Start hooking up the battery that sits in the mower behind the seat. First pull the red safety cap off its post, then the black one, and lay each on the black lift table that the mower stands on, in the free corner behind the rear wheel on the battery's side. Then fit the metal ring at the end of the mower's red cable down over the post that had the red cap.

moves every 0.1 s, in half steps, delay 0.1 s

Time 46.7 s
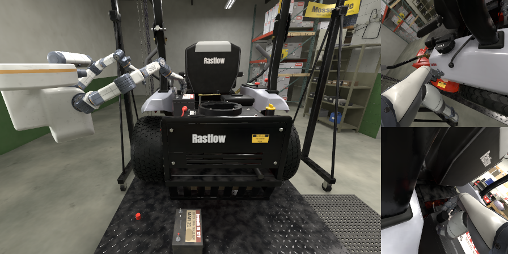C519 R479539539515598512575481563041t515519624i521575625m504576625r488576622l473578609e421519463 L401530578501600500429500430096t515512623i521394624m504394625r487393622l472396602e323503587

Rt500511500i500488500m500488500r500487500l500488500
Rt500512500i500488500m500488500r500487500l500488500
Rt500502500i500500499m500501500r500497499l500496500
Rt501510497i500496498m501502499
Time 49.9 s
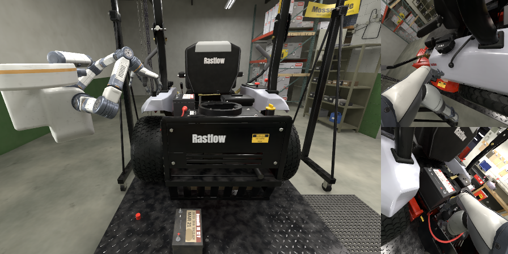C519 R448534480506600506587492548017t515533623i521566625m504566625r487561622l473563609e409543429 L401530578501600500429500430096t515512623i521394624m504394625r487393622l472396602e323502587

R479520461496510506500
R482520466499508507500e486520484 Le500502500
R487518473498506505500e480510481 Le498502501
R486520476496506506500t503525490e478510477
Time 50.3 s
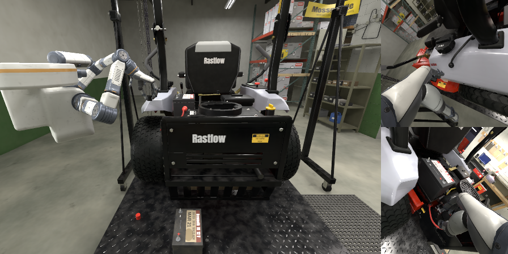C519 R444538473503600504590496543018t515533623i521566625m504566625r487561622l473563609e407547427 L401530578501600500429500430096t515512623i521394624m504394625r487393622l472396602e323503587

R485520474497506504500e476512476
R488520475497506504500e477512480
R490518478497506504500e482512484
R488518479497506504500e482514486
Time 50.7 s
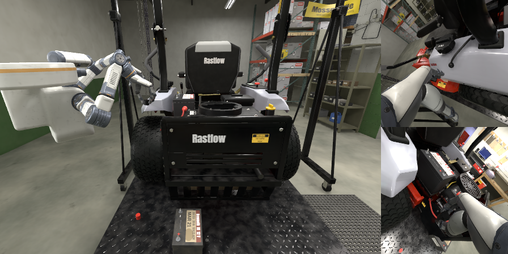C519 R441543467500600502592499538018t515533623i521566625m504566625r487561622l473563609e402550423 L401530578501600500429500430096t515512623i521394624m504394625r487393622l472396602e323503587

R482538466498508505500
R474564450497514508500
R470584446496516511500
R473592451496516511500
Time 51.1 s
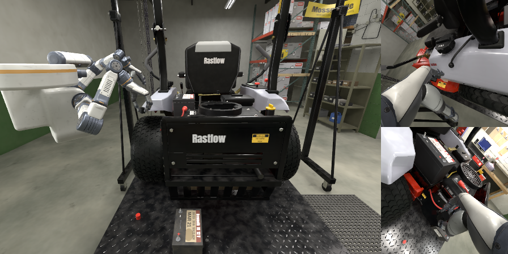C519 R436555458495600500595505529018t515533623i521566625m504566625r487561622l473563609e392559417 L401530578501600500429500430096t515512623i521394624m504394625r487393622l472396602e323503587

R478596462495514509500
R480600467497514508500e415548484
R483604473498512505500
R485604478498508505500
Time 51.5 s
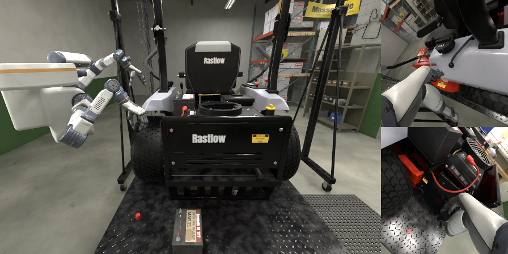C519 R431577450489599498598511519018t515533623i521566625m504566625r487561622l473563609e374570414 L401530578501600500429500430096t515512623i521394624m504394625r487393622l472396602e323503587

R488606484
R489606485
R487604486501500497500
R487604486502502495500
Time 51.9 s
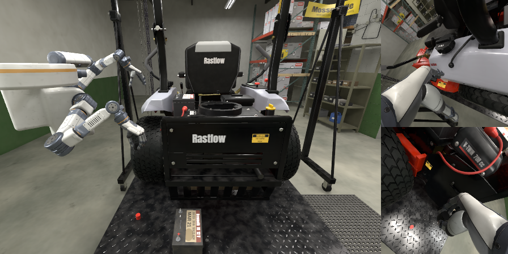C519 R429600446487599498598513517018t515533623i521566625m504566625r487561622l473563609e357579417 L401530578501600500429500430096t515512623i521394624m504394625r487393622l472396602e323503587

R489604485502502495500
R489606485501502493500e431522528
R489606485501504493500e435496513
R486606484501506493500e449480504
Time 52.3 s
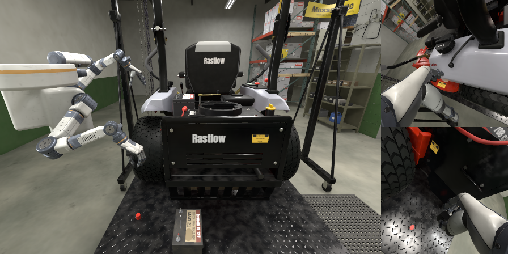C519 R426623443492600499598509516018t515533623i521566625m504566625r487561622l473563609e343583422 L401530578501600500429500430096t515512623i521394624m504394625r487393622l472396602e323503587

R485606483502506490500e461482503
R486606484502504490500e473492504
R485606483502504490500t503524490e484502508
R488604484501506488500e493510510
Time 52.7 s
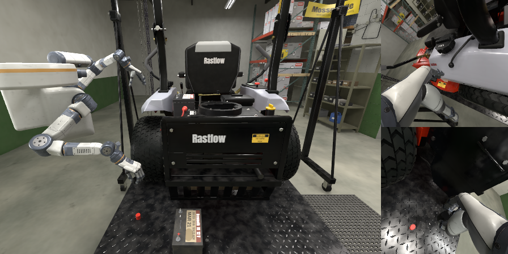C519 R424646440498600500599502513018t515533623i521566625m504566625r487561622l473563609e337581423 L401530578501600500429500430096t515512623i521394624m504394625r487393622l472396602e323503587

R488606484501506488500e505514506
R488606484501504488500e517516503
R488604484500504491500e525522506
R488604484500504491500
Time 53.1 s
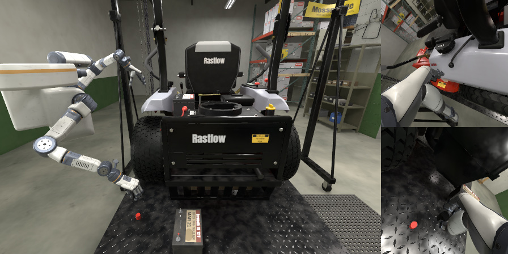C519 R421670436505600500599495509018t515533623i521566625m504566625r487561622l473563609e340585424 L401530578501600500429500430096t515512623i521394624m504394625r487393622l472396602e323503587

R490604483500504491500
R490608483501504493500
R491600485501504493500
R491594486
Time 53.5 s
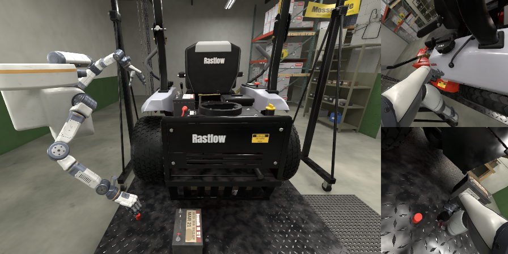C519 R419693433511599502599489507018t515533623i521566625m504566625r487561622l473563609e350594429 L401530578501600500429500430096t515512623i521394624m504394625r487393622l472396602e323503587

R493582490499502498500
R498566490
R500548491497500499500i499481493
R501534493
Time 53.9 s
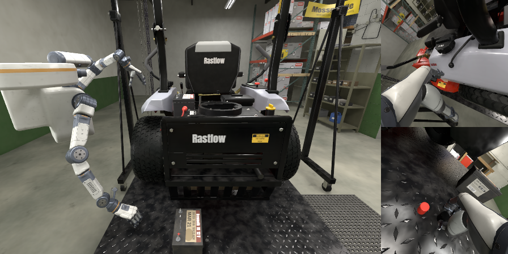C519 R418707432513599501599487506018t515533623i521566625m504566625r487561622l473563609e364602438 L401530578501600500429500430096t515512623i521394624m504394625r487393622l472396602e323503587

R501520497
hold
Rt502514496i499489497m500495499
R499500498t500501500i500499500m500499500
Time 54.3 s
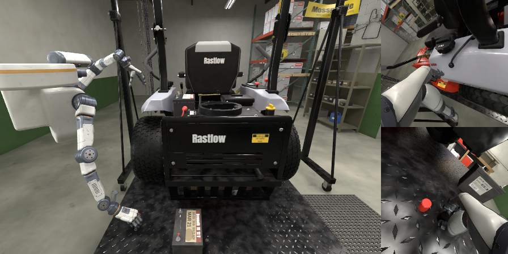C519 R418710432512599501599488506018t515532624i521566625m504565625r487561622l473563609e368605442 L401530578501600500429500430096t515512623i521394624m504394625r487393622l472396602e323503587

Rt500498500i500502500m500502500r500502500l500502500
Rt500497500i500504500m500504500r500505500l500505500
Rt500491500i500508500m500508500r500510500l500511500
Rt500490500i500507500m500508500r500510500l500510500
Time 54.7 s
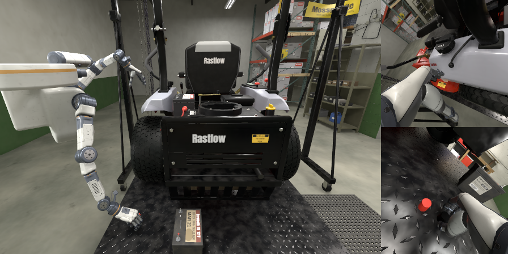C519 R418710432512599501599488506028t515527624i521571625m504570625r487567622l472569609e368605442 L401530578501600500429500430096t515512623i521394624m504394625r487393622l472396602e323503587

Rt500494500i500502500m500503500
hold
hold
hold
R498482501t500497500i500503500m500503500r500503500l500503500
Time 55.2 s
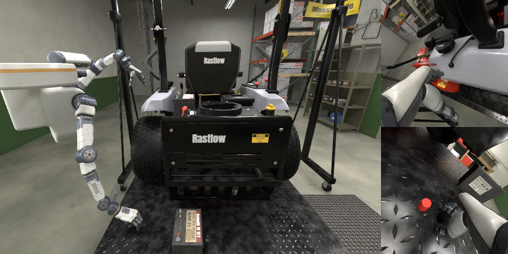C519 R418710432512599501599488506037t515521624i521573625m504573625r487573622l472575609e368604442 L401530578501600500429500430096t515512623i521394624m504394625r487393622l472396602e323503587

R497462504t500495500i500505500m500505500r500505500l500505500
R497442504501500502500t500493500i500507500m500506500r500507500l500507500
R501430506502500504500
R505420511500498504500
